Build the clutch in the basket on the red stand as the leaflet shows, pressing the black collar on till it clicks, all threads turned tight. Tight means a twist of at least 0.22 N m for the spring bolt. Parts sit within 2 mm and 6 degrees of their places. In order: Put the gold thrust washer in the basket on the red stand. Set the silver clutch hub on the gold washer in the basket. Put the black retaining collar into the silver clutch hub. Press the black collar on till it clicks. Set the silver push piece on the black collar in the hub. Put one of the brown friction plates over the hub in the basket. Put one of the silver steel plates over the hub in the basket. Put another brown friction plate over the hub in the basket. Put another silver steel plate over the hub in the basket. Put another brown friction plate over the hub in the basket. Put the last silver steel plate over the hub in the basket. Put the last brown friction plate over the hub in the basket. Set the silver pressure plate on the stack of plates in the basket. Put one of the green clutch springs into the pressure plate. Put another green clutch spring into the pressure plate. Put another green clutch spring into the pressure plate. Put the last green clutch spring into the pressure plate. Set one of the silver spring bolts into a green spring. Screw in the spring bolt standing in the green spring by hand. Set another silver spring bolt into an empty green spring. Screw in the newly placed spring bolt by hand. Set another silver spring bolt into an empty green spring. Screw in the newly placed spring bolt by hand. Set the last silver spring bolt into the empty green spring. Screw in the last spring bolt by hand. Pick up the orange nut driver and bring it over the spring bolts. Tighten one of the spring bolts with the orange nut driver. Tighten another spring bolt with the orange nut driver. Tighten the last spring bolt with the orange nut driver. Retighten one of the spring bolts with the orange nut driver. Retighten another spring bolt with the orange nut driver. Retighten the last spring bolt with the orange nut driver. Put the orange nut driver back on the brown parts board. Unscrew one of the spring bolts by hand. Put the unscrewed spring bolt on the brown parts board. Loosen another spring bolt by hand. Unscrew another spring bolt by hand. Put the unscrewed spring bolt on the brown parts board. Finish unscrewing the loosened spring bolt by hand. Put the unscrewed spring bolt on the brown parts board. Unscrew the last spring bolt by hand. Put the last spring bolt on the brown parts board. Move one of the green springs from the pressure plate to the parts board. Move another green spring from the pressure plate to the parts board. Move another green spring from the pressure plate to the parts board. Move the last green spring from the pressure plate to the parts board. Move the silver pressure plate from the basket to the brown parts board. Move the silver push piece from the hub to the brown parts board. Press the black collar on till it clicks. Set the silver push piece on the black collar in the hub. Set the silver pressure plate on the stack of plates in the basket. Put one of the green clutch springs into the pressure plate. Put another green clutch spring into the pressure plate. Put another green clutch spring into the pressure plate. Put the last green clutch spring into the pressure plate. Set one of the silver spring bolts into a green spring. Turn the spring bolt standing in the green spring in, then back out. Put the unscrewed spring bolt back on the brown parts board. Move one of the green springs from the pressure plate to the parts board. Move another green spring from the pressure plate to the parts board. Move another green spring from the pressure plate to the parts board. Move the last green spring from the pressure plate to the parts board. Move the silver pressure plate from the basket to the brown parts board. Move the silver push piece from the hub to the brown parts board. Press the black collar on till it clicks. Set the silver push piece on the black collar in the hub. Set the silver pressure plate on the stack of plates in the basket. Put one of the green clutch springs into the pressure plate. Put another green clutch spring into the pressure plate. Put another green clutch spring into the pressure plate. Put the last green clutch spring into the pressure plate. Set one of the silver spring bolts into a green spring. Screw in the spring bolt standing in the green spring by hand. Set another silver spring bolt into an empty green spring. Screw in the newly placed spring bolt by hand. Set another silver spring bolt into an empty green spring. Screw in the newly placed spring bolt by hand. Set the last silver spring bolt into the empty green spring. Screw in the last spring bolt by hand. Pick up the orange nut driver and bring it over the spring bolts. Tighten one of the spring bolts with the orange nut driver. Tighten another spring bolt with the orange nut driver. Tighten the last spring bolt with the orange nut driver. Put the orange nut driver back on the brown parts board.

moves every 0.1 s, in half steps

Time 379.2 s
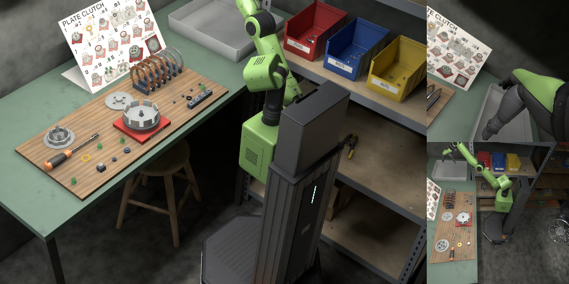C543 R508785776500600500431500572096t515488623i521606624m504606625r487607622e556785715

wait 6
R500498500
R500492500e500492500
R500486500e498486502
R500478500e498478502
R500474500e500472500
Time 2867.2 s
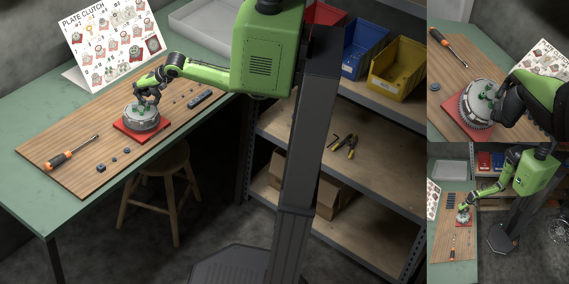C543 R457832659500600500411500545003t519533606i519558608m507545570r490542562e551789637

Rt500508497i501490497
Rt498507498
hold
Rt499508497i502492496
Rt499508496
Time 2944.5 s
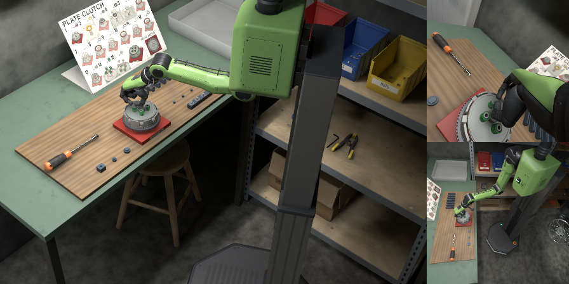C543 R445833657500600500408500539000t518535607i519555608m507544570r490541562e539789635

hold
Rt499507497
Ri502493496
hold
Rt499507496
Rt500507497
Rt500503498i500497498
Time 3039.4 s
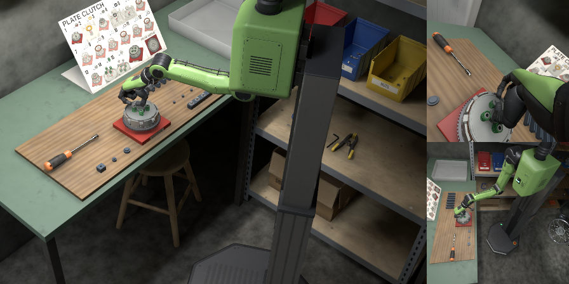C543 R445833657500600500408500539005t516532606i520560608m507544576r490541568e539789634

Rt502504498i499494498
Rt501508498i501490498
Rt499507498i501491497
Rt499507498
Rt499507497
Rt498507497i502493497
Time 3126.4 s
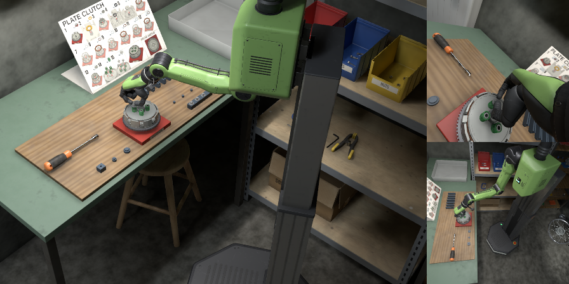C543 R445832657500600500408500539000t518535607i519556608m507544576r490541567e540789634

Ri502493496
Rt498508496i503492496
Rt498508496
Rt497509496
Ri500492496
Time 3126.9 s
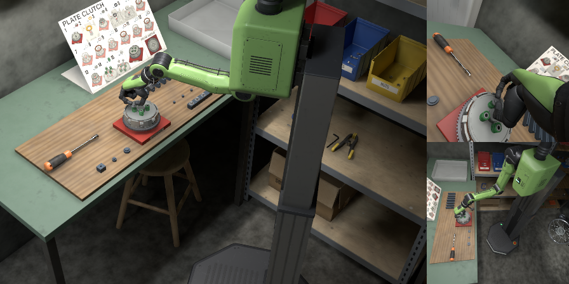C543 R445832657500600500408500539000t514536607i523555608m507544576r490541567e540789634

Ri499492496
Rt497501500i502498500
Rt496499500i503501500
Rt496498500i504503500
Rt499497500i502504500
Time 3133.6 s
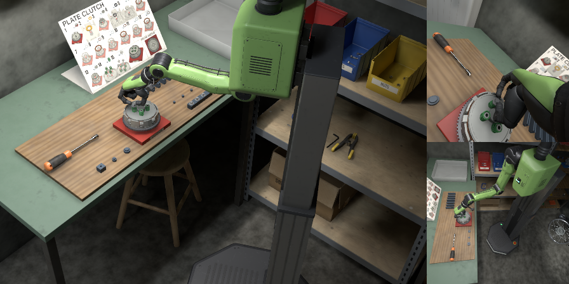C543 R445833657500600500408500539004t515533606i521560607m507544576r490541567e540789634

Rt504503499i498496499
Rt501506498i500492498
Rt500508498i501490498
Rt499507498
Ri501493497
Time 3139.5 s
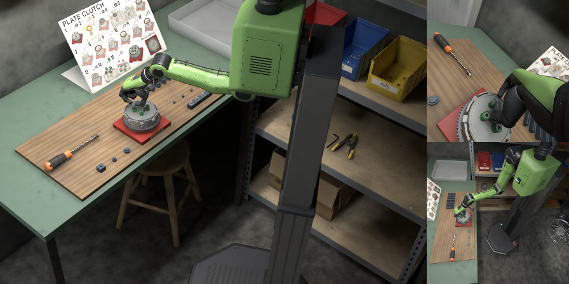C543 R445833657500600500408500539004t518533606i518560607m507544576r490541567e540789634

Rt501505499i501492499
Rt500508498i501490498
Rt498507498
Ri501493497
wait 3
Ri502493496
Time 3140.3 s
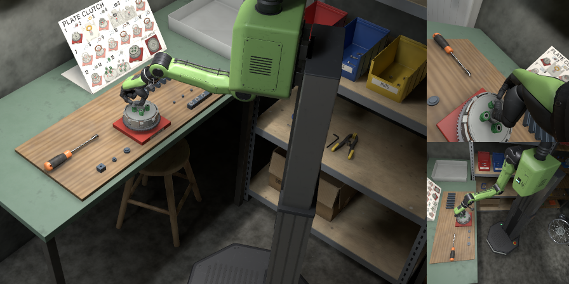C543 R445832657500600500408500539000t517535607i518556608m507544576r490541567e540789634

hold
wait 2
Rt500506497i500495497
Rt500502498i500499498
Rt499498499i500504499
Rt500497499
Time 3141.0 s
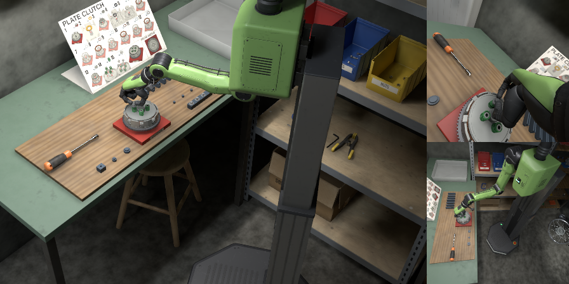C543 R445833657500600500408500539001t516535605i520558607m507544576r490541567e540789634

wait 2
Rt501499500i500501500
Rt500499500i500501500
hold
Rt500499501i498502500m499500499r500499499
Rt501499501m499500498
hold
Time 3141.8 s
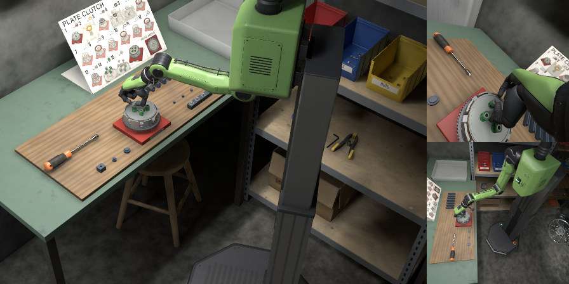C543 R445833657500600500408500539006t517531606i518562607m506544575r490541567e540789634

hold
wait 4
Rt500505500i500496500
hold
Ri501496500
Rt500499500i501495500
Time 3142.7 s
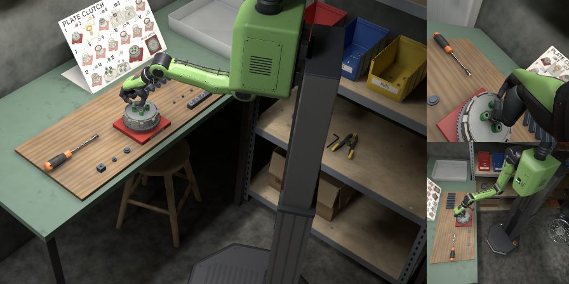C543 R445832657500600500408500539001t517535606i519559608m506544574r490540566e540789634

Rt500497500
Ri500495500
Rt500501499i500499499
Rt500504498i500498498m500500498r500500498
Rm500500497r500500497
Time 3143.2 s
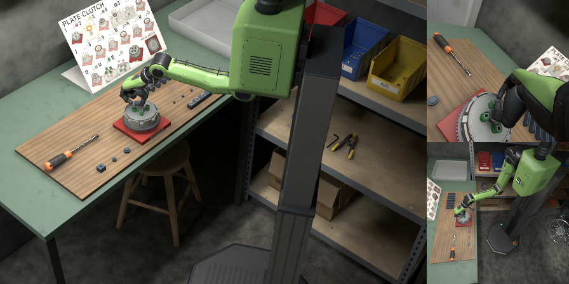C543 R445832657500600500408500539001t517534606i519556607m506544573r490540565e539789634

Rt500504499i500497499m500500497
Rt501504499i501496498m500500497r500500497
Ri501495498m500500497r500500497
Rt501505498m500500497
Rm500500497r500501497
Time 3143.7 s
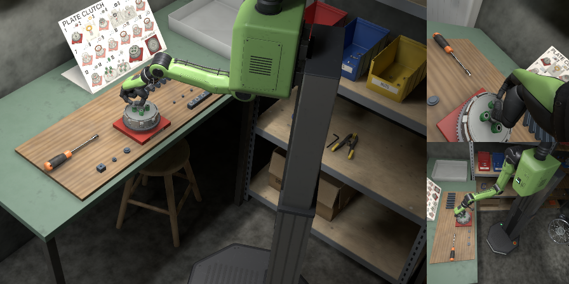C543 R445832657500600500408500539000t517535606i519556608m506544568r490540561e540789634

Rm500500497
hold
Rm500500497r500501497
hold
hold
R502500500i501494497m500501499r500501499
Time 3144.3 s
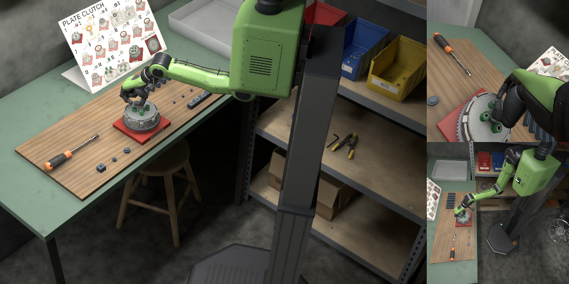C543 R445832657500600500408500539000t517535606i519556608m506544564r490542557e540789634

R502498500
R502496500
hold
R500496500
hold
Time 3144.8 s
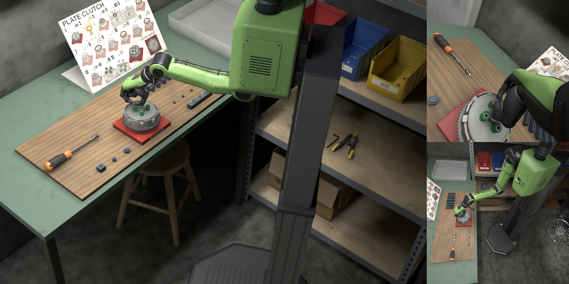C543 R445832657500600500408500539001t517535606i519556608m506545563r489543556e540789634

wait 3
Rt500503499i500497499
Rt500500499i500501500
Rt500498500i500502500
Rt500496501i500503500
Rt500496501i499506500m500500502r500499501
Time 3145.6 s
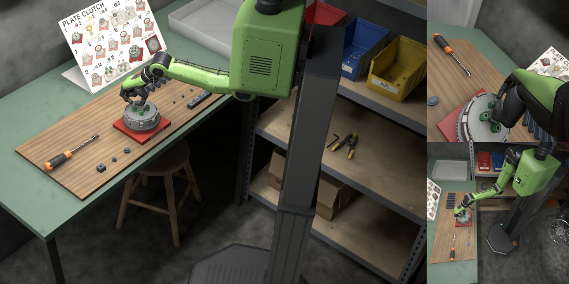C543 R445832657500600500408500539003t517533606i519557608m506545563r489543556e540789635

Rt500499500m500499505r500499505
Rm500500506
Rm500500506r500499505
Rm500500502r500499505
Rm500500502
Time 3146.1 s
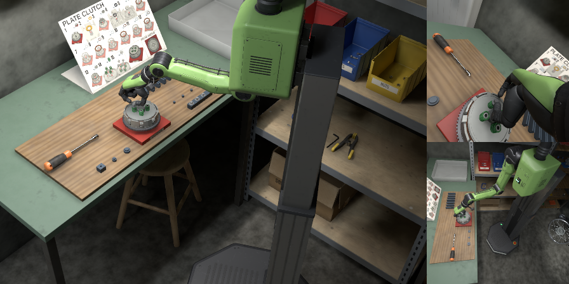C543 R445832657500600500408500539006t517532606i518563608m506544570r490541563e540789635

Rm500500502r500499503
hold
Rm500500502
R500502500m500500502
R500504500
R498504500m500500502
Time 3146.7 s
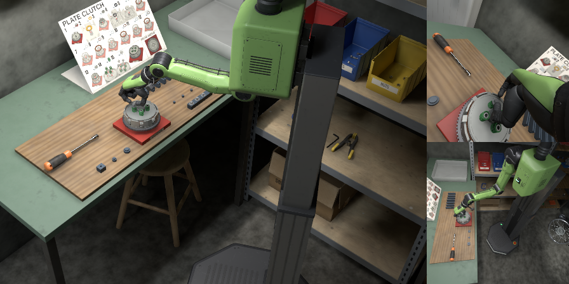C543 R445832657500600500408500539006t517532606i518563608m506544573r490540566e540789634

hold
hold
hold
Rt500505500i501495500
hold
Ri501495500
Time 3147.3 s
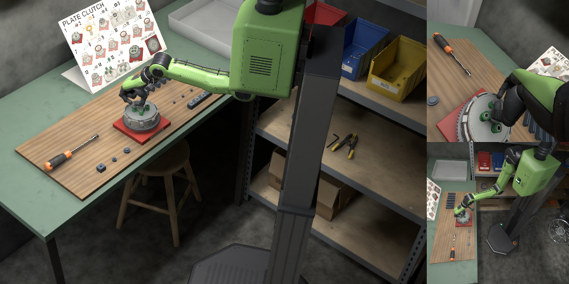C543 R445832657500600500408500539001t517535607i519558608m506544574r490540566e539789634

Rt500497500i500494500
Ri500495500
R500502500t500498499i500499499
Rt501503499i501498498m500500499
Rt501504498i501497497m500500497r500500497
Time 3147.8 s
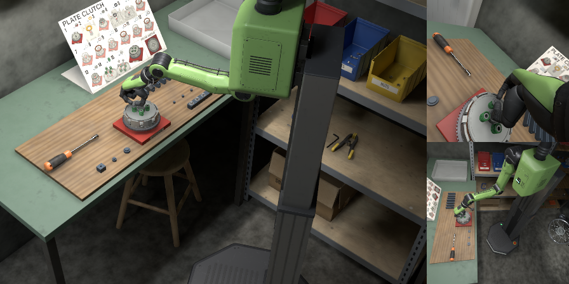C543 R444832657500600500408500539001t518534606i519555608m506544574r490540566e539789634

hold
Rt500504498i500496498m500500497
Ri500495498m500500497r500500497
Rt500504498m500500497
Rm500500497r500500497
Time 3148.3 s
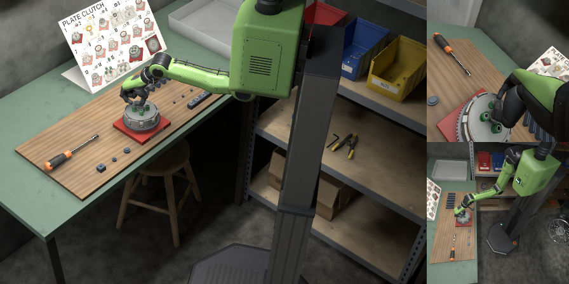C543 R445832657500600500408500539000t517534606i519555608m506544569r490540561e539789634

Ri501494497m500500497r500501497
Rt500505498m500500497
Rm500500497r500501498
Rm500500497r500501498
hold
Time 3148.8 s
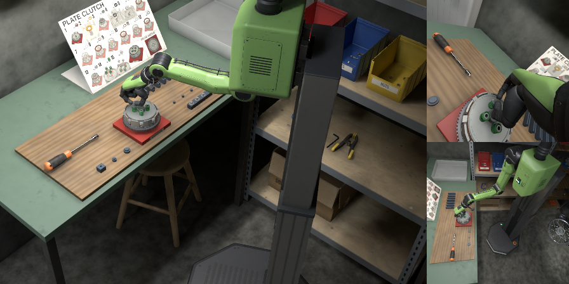C543 R445832657500600500408500539000t517534606i519555608m507544564r490542557e539789634

hold
Rm500501499r500501499
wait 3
Rt501503498i501498498m500500501r500500501
Rt500498500i500504500m500500502r500499502
Ri500505500m500499503r500499503
Rm500499503
Rt501499500r500500502
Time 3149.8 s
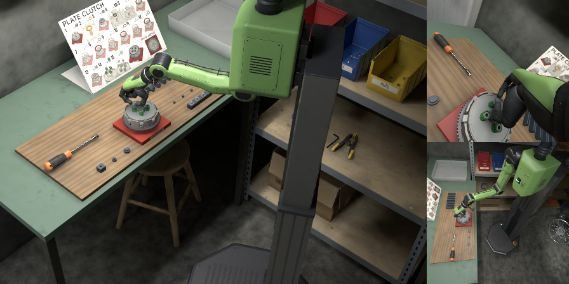C543 R445833657500600500408500539005t518532606i519560608m506544566r490542559e540789634

Ri499500500m500500502
Rr500500502
Rt500502499i500496499m500500502
Rt500506498i501492498
Rt501509498i502490498
Rt499507499i501492498
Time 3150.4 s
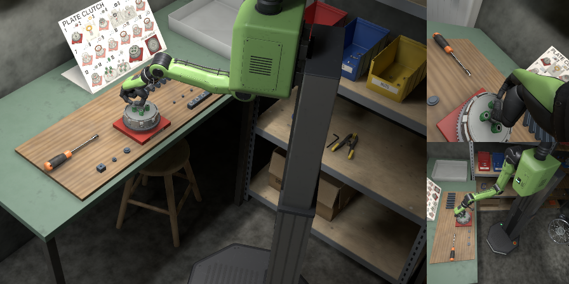C543 R445832657500600500408500539000t518535606i519556608m506544569r490542561e540789634

hold
R500502500t498507497i501493496r500500501
Ri502492496m500500501
Rt498508497i503492496
Rt498508496
Rt498509496i502492496
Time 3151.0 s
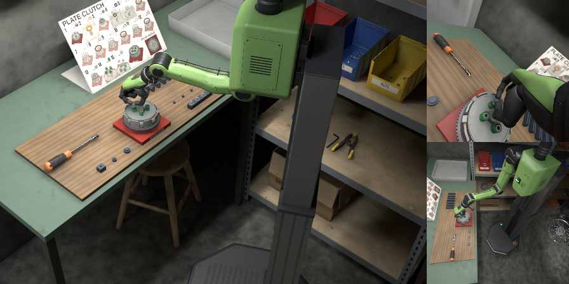C543 R445832657500600500408500539000t515535607i522555609m506544569r490542562e539789634

Ri500492496
Rt499509497i499492496
Rt496501499i501499499
Rt494499499i502502499
Ri502504500
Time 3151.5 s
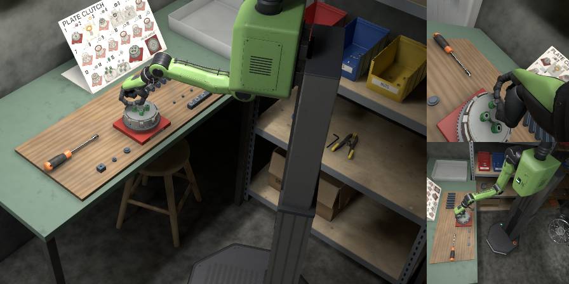C543 R445832657500600500408500539000t510537606i526553607m506544569r490542562e539789634

Rt500497500i501504501
Rt505497500i496504500
Rt509497500i493504500
Rt509498500i492503500
Rt505500500i495499500
